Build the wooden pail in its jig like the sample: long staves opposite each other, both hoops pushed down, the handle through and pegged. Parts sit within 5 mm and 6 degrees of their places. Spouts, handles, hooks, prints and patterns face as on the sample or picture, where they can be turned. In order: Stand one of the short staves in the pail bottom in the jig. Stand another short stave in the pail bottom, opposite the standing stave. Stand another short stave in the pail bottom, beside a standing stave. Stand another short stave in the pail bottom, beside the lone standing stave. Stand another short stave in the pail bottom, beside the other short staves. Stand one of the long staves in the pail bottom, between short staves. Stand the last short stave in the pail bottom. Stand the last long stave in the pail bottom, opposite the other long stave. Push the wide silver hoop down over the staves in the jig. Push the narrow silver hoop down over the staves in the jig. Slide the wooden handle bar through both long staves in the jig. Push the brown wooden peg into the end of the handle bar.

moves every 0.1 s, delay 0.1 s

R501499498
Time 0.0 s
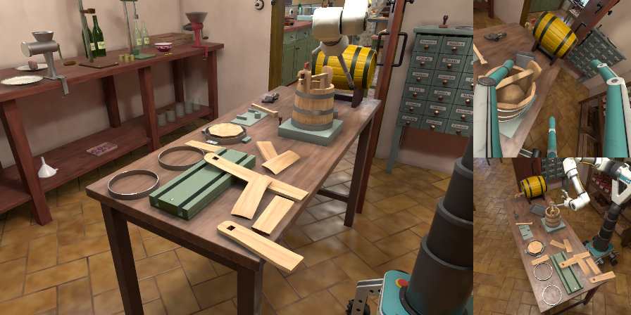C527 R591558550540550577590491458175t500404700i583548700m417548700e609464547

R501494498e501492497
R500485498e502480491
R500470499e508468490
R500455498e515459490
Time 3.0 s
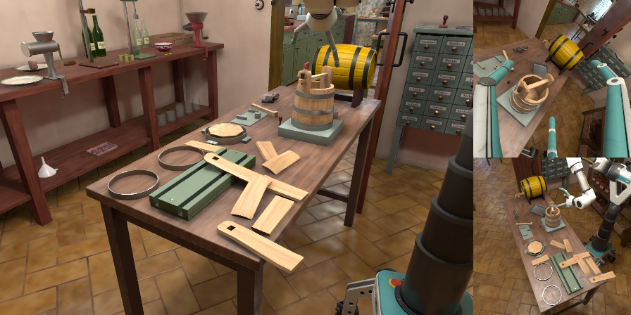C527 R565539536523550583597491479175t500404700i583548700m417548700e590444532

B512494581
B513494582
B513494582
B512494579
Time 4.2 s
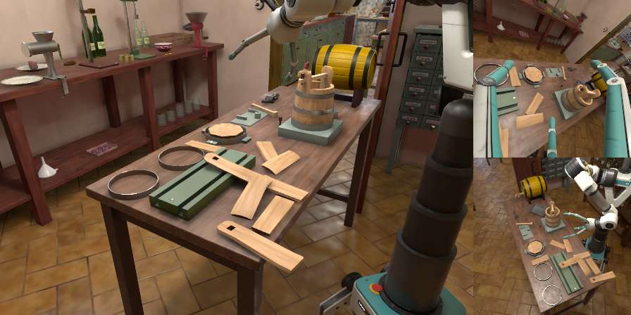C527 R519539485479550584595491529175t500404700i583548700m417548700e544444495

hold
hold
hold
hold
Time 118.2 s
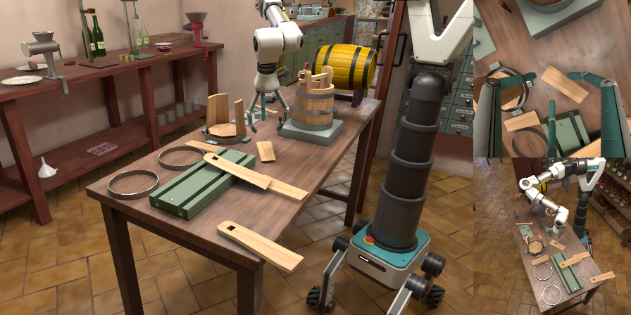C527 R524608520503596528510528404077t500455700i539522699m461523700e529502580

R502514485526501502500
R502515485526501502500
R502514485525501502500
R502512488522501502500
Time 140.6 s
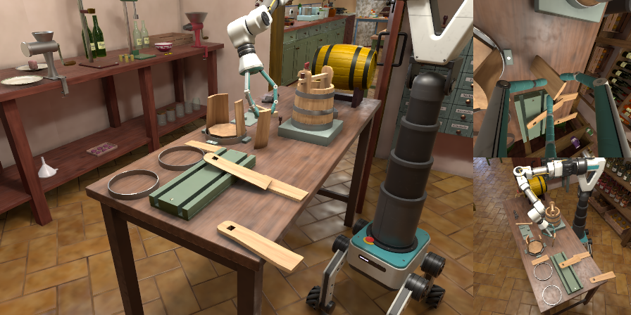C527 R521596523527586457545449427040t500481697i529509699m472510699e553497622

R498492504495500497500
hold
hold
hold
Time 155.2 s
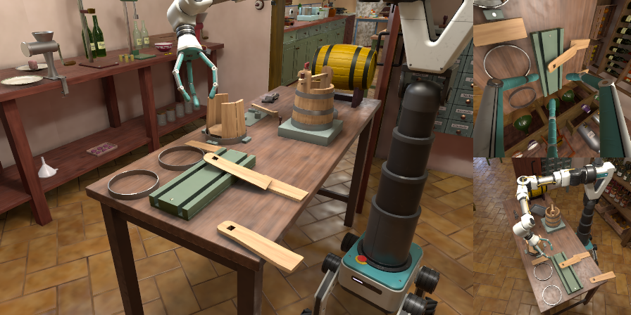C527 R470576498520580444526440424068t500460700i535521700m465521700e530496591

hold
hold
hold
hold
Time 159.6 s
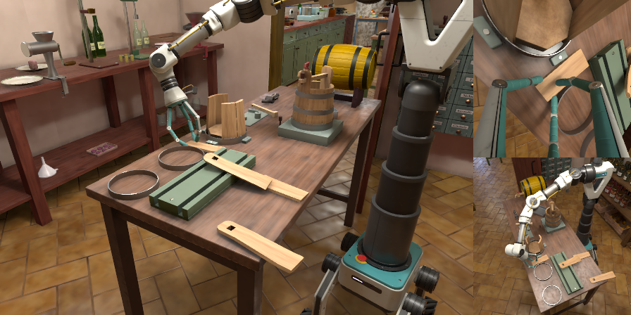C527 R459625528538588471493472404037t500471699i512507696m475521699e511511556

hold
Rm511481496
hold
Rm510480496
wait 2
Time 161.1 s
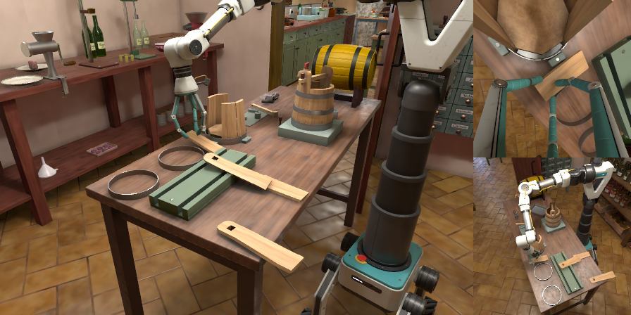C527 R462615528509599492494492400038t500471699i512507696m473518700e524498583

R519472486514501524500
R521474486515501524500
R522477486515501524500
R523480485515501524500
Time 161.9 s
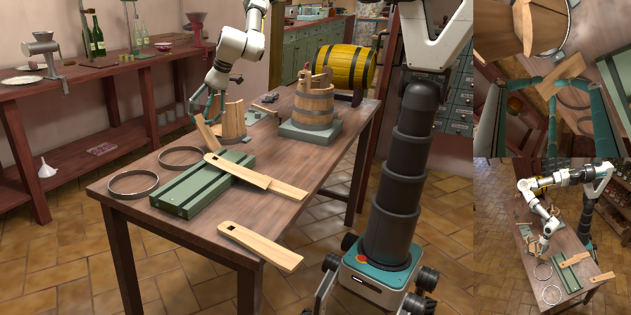C527 R472602522460589523490521403038t500471699i512506696m472518700e524499584

R524492485513500522500e477513465
R523493486512500520500
R520492488510500518500
R516491491508500514500
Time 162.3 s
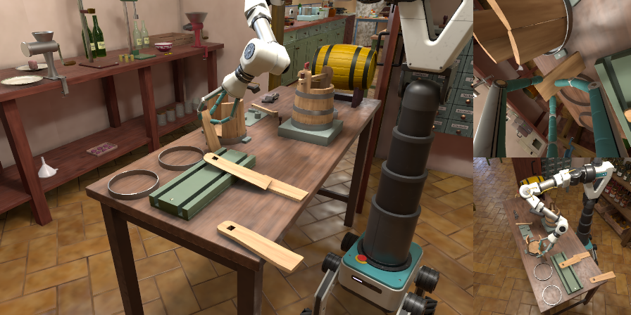C527 R477599519443575533485530406038t500471699i512506696m473518700e519503575

R513491494506500510500
R509491496505500507500
R507493497
R504495498502500503500
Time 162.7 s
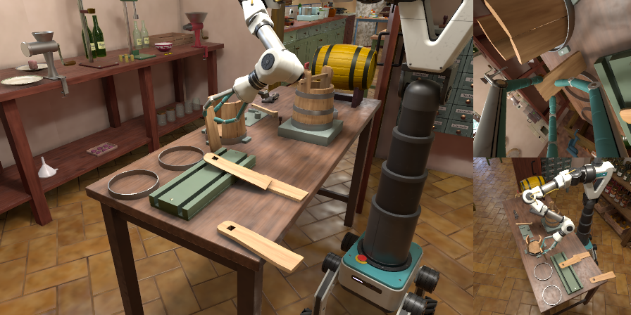C527 R480596517434565538481535408038t500471699i512506696m473518700e515506568

hold
R502498500
hold
hold
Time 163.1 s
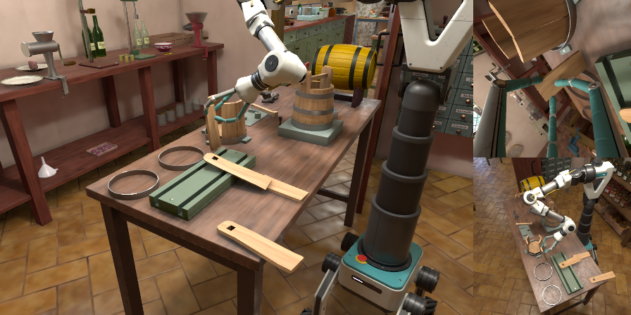C527 R481595516432562539480536409038t500471699i512506696m473518700e514506566

hold
hold
R501499500
hold
hold
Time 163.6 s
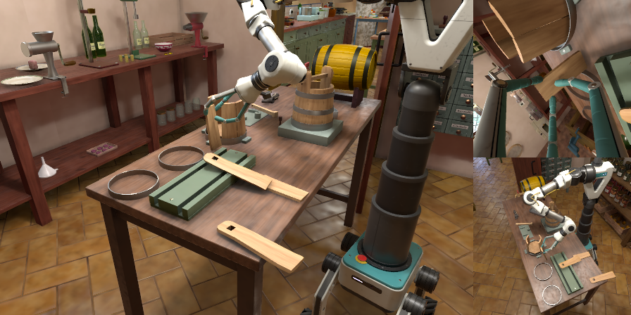C527 R481595516432562539480536409038t500471699i512506696m473518700e514506566

R499497502500499500500
R496495504500497500500
R491491508500494500500
R485488512500491500500
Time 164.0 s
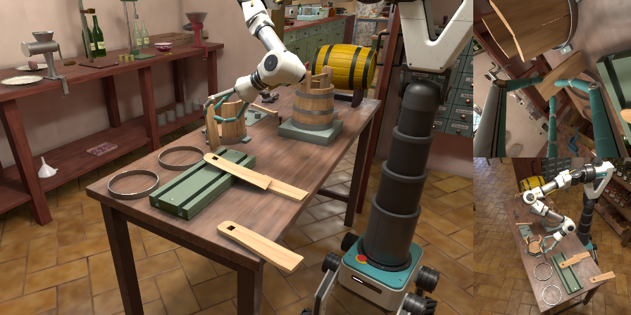C527 R480595517432562538481536408038t500471699i512506696m473518700e514506567

R478483517501486501500
R471479522501482501500
R465475527501478501500
R461472530501476501500
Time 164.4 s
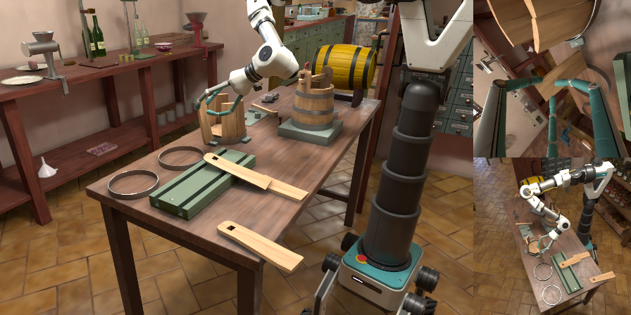C527 R470589522426562527497536407038t500471699i512507696m473518700e523501583

R460471532501475501500
R462473533501474501500
R473482536501474502500t500512498m514481495
R487492538501474502500
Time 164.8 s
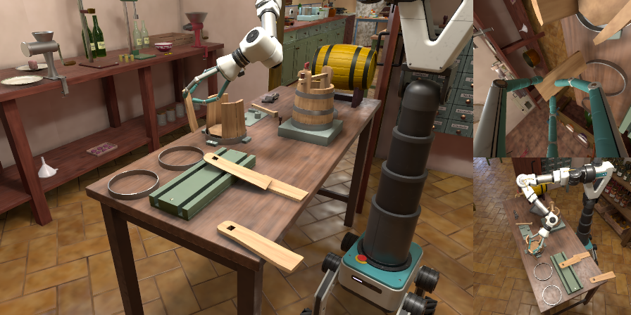C527 R458582530422562507521537410038t500470699i512507696m473518700e540494601

R504504540501475502500
R517513540501476501500
R524517534501480500500e550491526
R526517526501485500500e541498520
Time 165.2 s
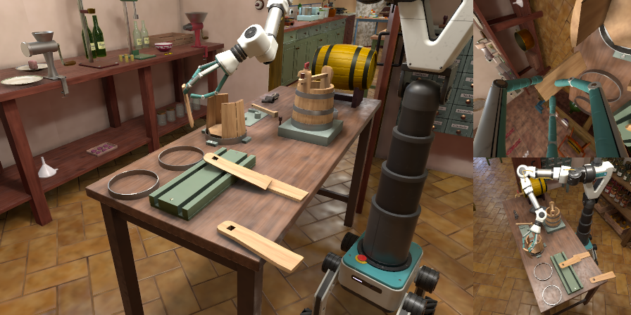C527 R460584541421560488542539418038t500470699i512506696m473517700e557488612

R523514516500490500500e529504513
R519511509500494500500e520505509
R513507504e512506505
R509505502500498499500
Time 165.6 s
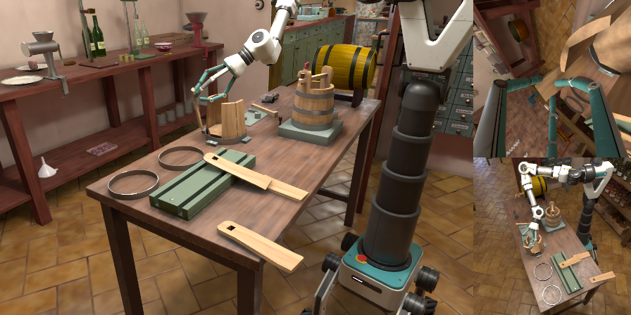C527 R465588545422560482549539422038t500470699i512506696m473517700e564489615

hold
R503500499
hold
hold
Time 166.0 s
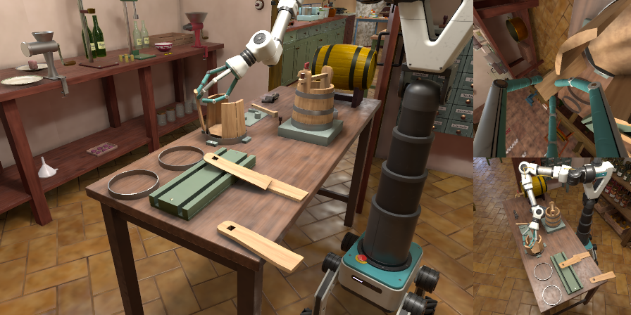C527 R467589546423561480550539423038t500470699i512506696m473517700e566489616

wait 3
R500499498
hold
hold
R500498499
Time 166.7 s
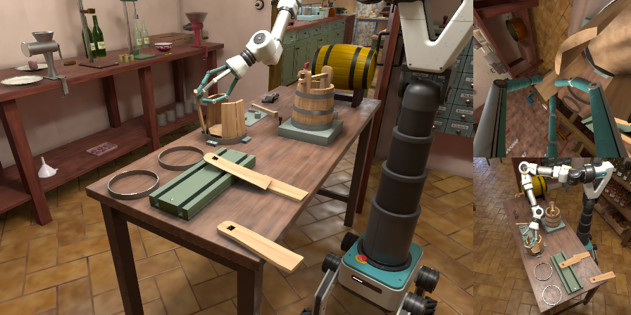C527 R467589545423561480550539423038t500470699i512506696m473517700e566489616

hold
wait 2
R502501499
R504503499
R506507499
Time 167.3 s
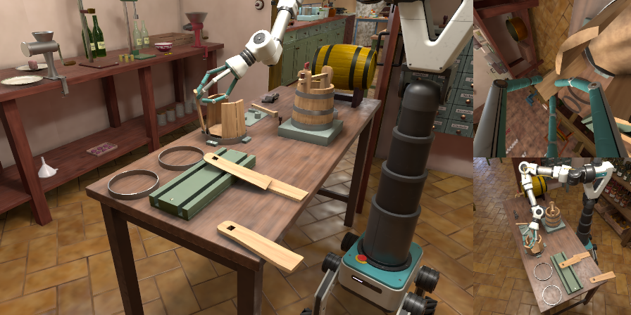C527 R467589545423561480550539423038t500470699i512506696m473517700e566489616

R507508500
R509507500
R510505501500501500500
R511502501
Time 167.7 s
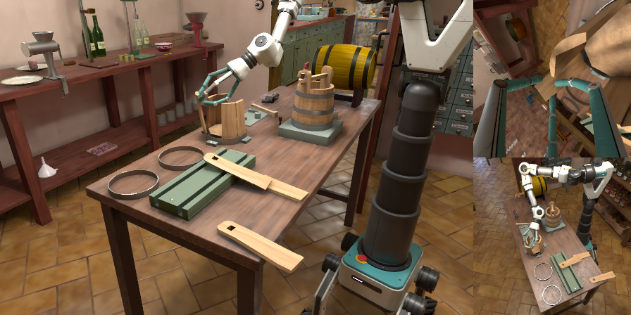C527 R469592546423561480550539423038t500470699i512506696m473517700e566491616

R511500501
R511499502
R511499502
R511499502
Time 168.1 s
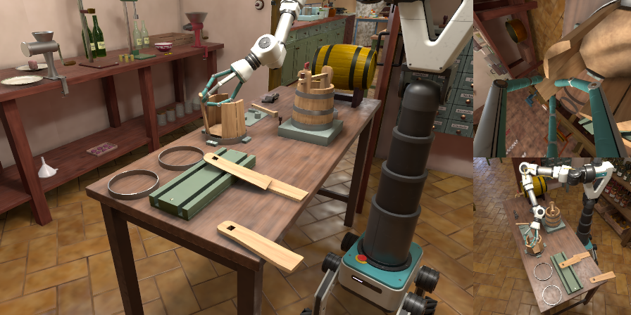C527 R472593546423561481550539422038t500470699i512506696m473517700e568491616

R511499501
R510499501
R508498501
R506498500
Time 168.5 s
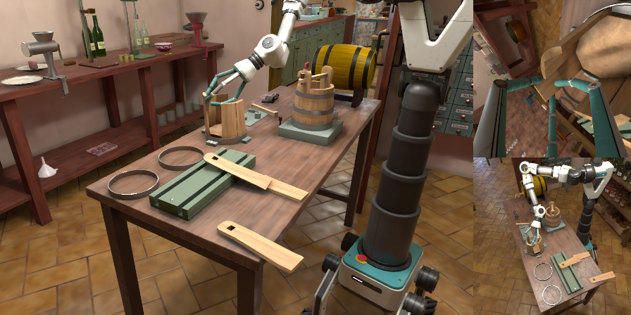C527 R475593547423561481550539422038t500470699i512506696m473517700e570490617

hold
R502499499
hold
hold
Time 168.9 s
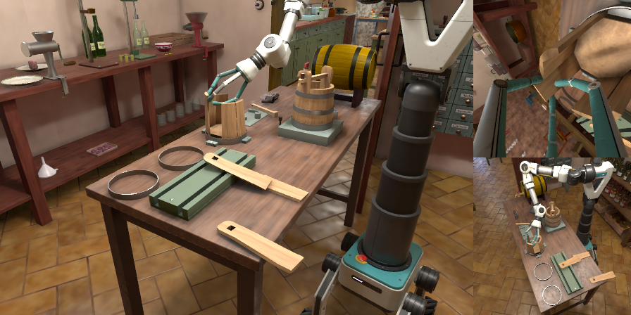C527 R476593547423561481550539422038t500470699i512506696m473517700e571490618

hold
R500500499501500497500
R500501499502500494500
R499503499503500490500
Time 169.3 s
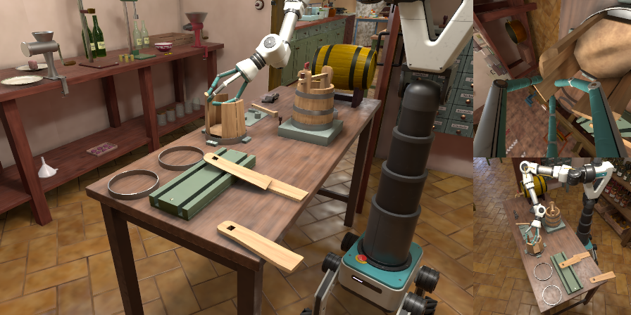C527 R476593547423562481550538422038t500470699i512506696m473517700e571490618

R499506499504500487500
R499508499503500487500
R500509498502500489500t500509498m511488496
Rt500502500m504497499
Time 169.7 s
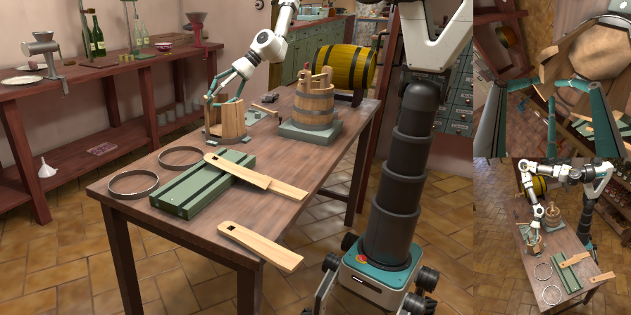C527 R476596548432571483555535424037t500471699i512506696m471515700e565484615

Rt500498500m502503500
R501502499t500497500i501501500m497505501
Rt500497500i502501500m495505501
Rt500497500i503502500m496503500
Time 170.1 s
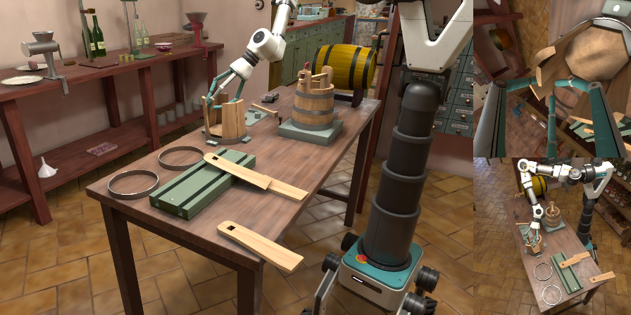C527 R476597548435574484556532424040t500469699i512507696m471517700e562482613

Rt500493500i508504501m495503500
Rt500488500i518510503m492504500
Rt500488500i517510503m495502500
Ri512507502m499500500
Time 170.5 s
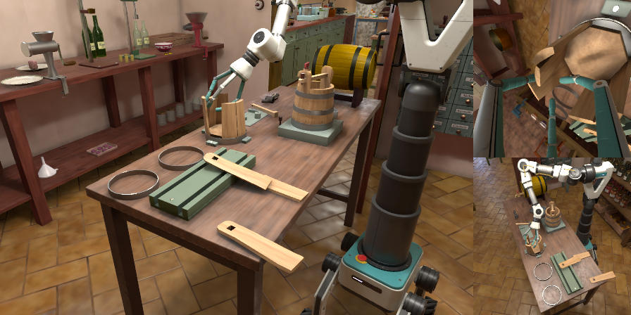C527 R476597548435574484556533424067t500456699i529516698m464521700e562482613

R500497499t500500501i505503501
R500491499t500505500
R499484498t500505500i501501500
R498474495501501499500i501501500
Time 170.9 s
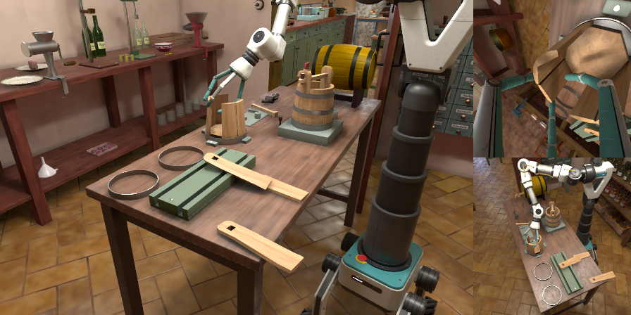C527 R476596548435574484556532424068t500459699i534519699m465520700e563480613

R495466491501502497500t500498500i503502500m498501499
R491464480500506492500t500498500e484470486
R488467470500510488500e471471479
R486472459500513483500e458479471
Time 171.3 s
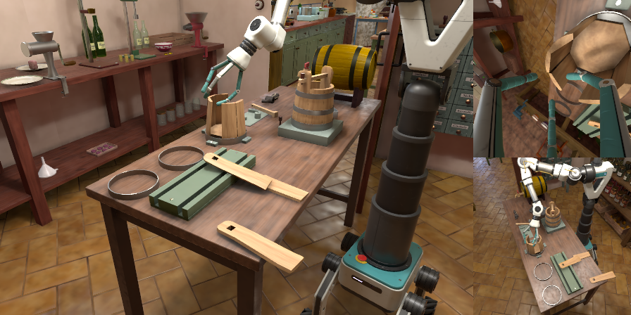C527 R474586544439578487554529421072t500458699i537521699m463521699e560472610

R486477452500515480500e452491469
R486479449500516478500e451506470
R487480448500516478500
R488481449500516477500
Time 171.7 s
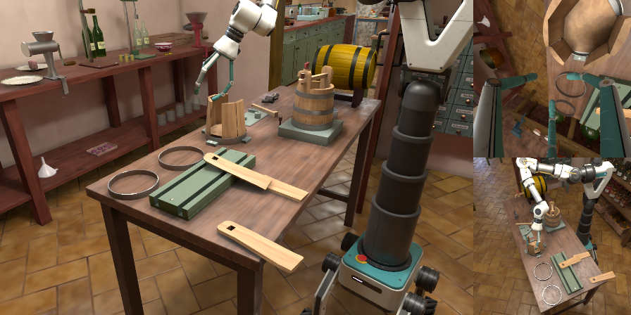C527 R470581532452588495547520414073t500458699i537521699m463521699e549469603

R490482450500515477500
R494486453499514476500
R498491458498511476500
R504498464497509475500
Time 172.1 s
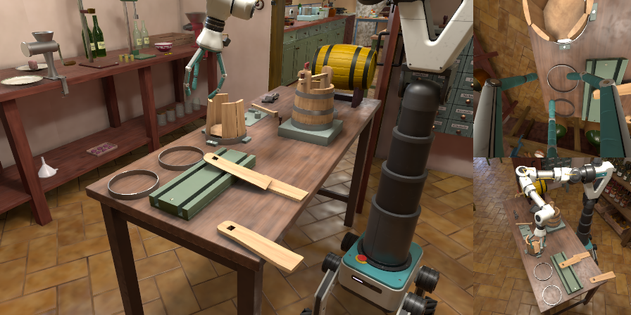C527 R467577518474597501536510407073t500458699i537521699m463521699e535481595

R509505469495506475500
R514511473494504474500
R517517475493503474500
R517521474493503474500
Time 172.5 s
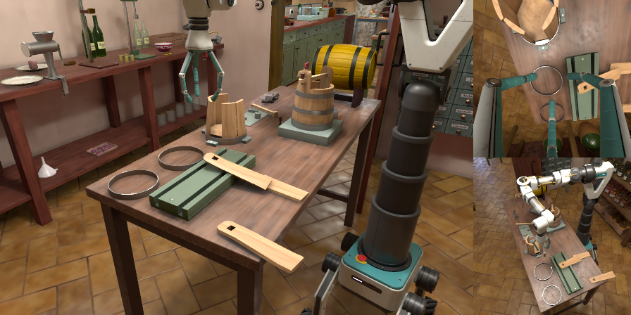C527 R472579507505600496531495405073t500458699i537521699m463521699e524495584

R516524470493503474500
R514527464493505475500
R512529459493506475500
R510531454494508475500
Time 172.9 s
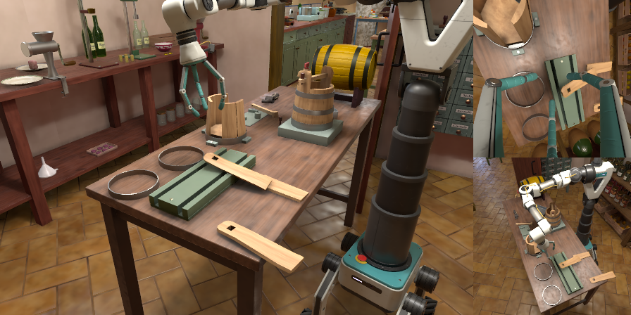C527 R478587497531594488523480405073t500458699i537521699m463521699e518506573

R508533451494509475500
R507534448494509475500
R507534448494509476500
R507529455495508480500e491533438
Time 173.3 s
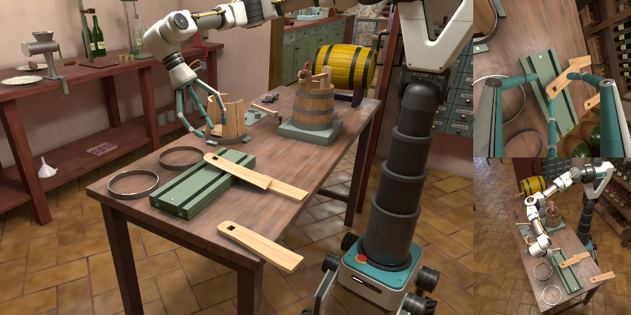C527 R481596483551584480509471405073t500458699i537521699m463521699e514517560

R507523464496507484500
R505514477498505490500
R504506488
hold
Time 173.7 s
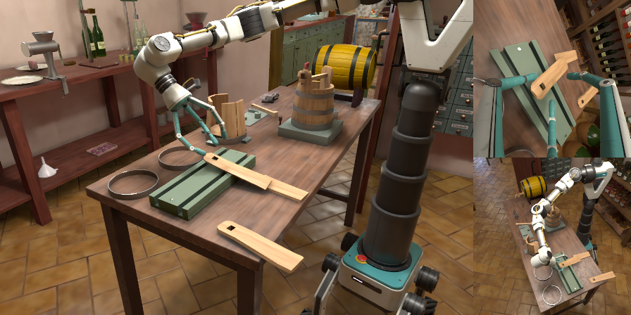C527 R483602471563573473497467406073t500458699i537521699m463521699e512526544

hold
hold
hold
hold
R502498501
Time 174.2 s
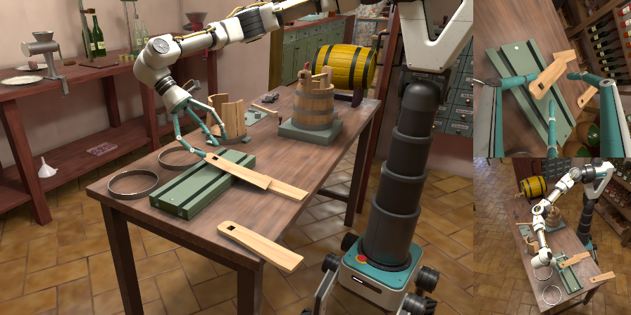C527 R483603471563572472496467406073t500458699i537521699m463521699e511527542

R502498502
hold
hold
hold
R502506500
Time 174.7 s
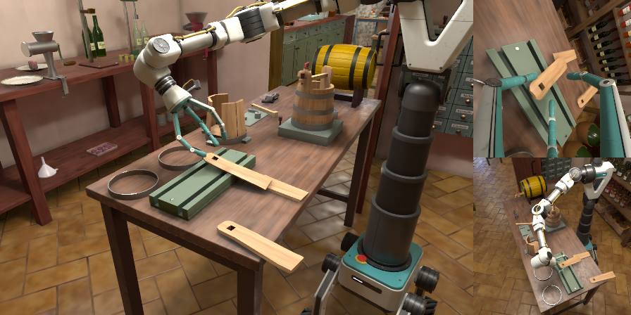C527 R483603471563572472496467406073t500458699i537521699m463521699e512526543

R502513501
R502519501
R502520500
R502517500
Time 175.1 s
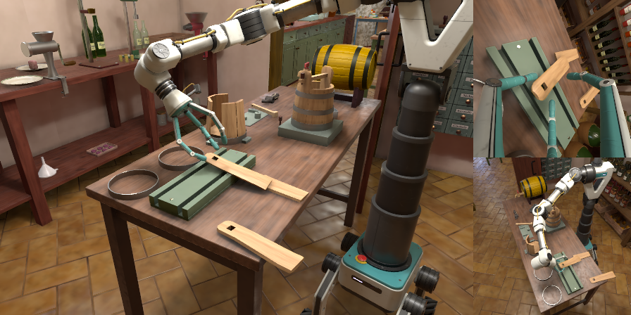C527 R483607471563572472496467406073t500458699i537521699m463521699e512528541

R502512500t500503500i498499500m502499500
R502508501t500508500i493496500m507496500
R501504501t500512500i490494500m510494500
R500502502t500512500i490494500m510494500
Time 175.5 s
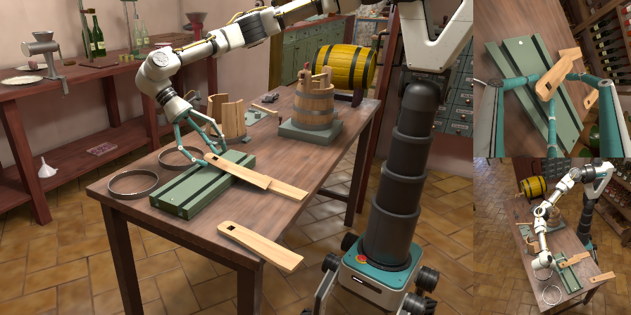C527 R483611471564572472496467406058t500466700i530517699m469518699e512530539

R499501502t500499500i490494500m499500500
R499501501t500503499i497498499m505495499
Rt500508497i494497497m511491497
R500500501t500516497i488493496m518489496
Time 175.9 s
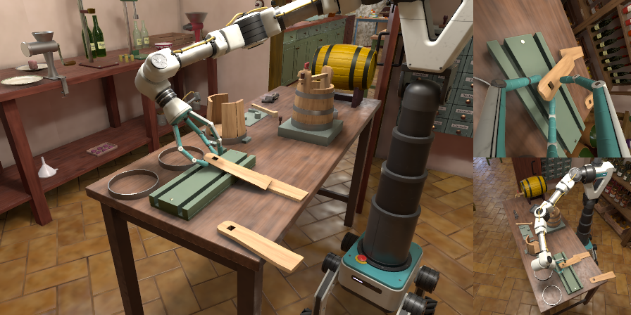C527 R482612472563572472496467406049t500468699i522513699m471517699e512531538

Rt500514497
R503495500500500502500t500513498m515487496
R505489499501500503500m512483496
R508481497502500506500m511482496
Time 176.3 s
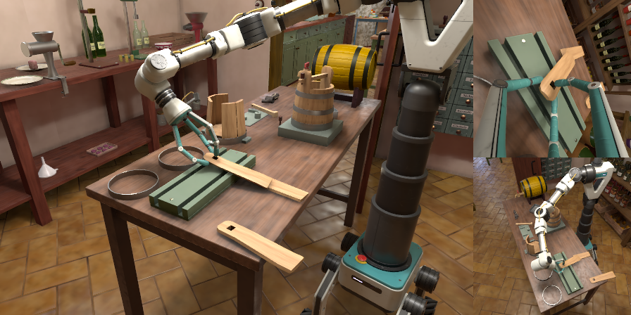C527 R482612472563573472496467406035t500471699i511506695m476520699e512530539

R511474496504500509500
R516466493505500513500
R521459492507499515500
R527455490508499517500
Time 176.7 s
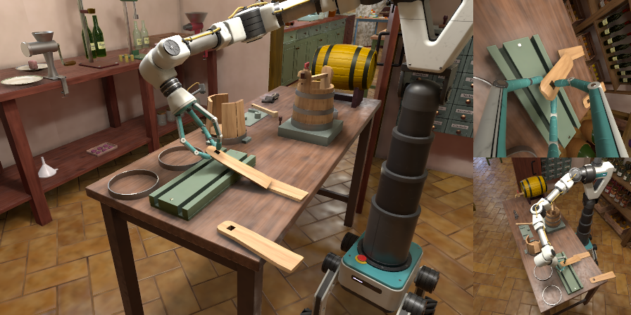C527 R485604470554581476500472404036t500471699i510506695m475519699e512525550

R532454487508500518500m511482496
R536456485508500519500
R539458483508500519500e500479516
R542462482508500520500
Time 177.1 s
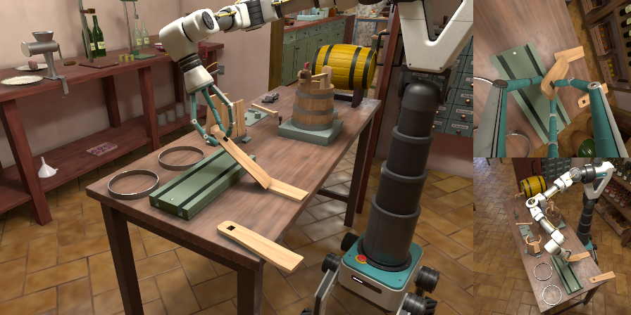C527 R492593467539591483505480402036t500471699i510506695m474518699e513519557

R544466480508500520500
R545472480508500519500
R544477480508500518500
R541482481507500516500
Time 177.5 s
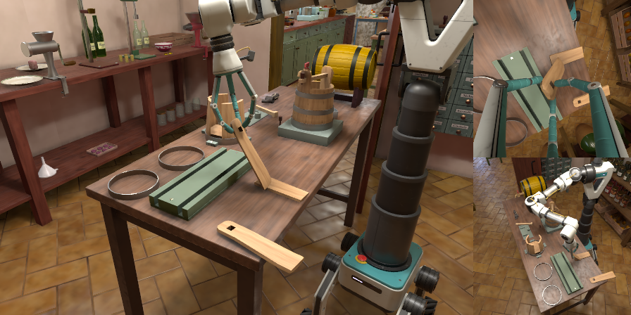C527 R503584462519598492508490401036t500471699i510506695m473517699e512515558

R538487483507500514500
R533490486506500512500
R528493488505500510500
R524494490504500509500
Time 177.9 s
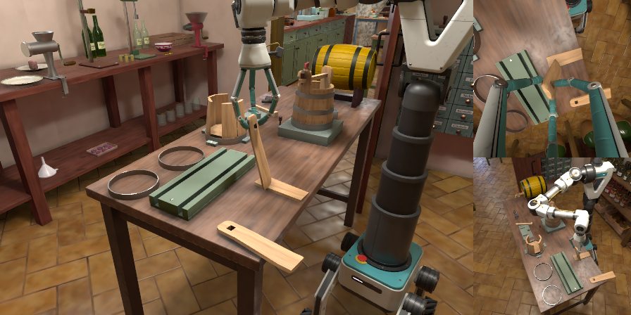C527 R513580458503600499509499400036t500471699i510506695m473517699e511518550

R521494491503500508500t500513497i496498499m516492496
R518493493503500507500t500495503i509506504m496509504
R515493494503500506500i510506504
R510494496i509505503
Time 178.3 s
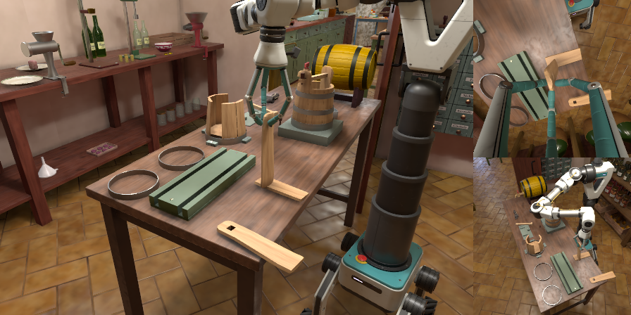C527 R519578455495600502509503400024t500481699i515509698m484509698e510520543

hold
hold
R502498500
hold
Rt500505500i497498500m504498500
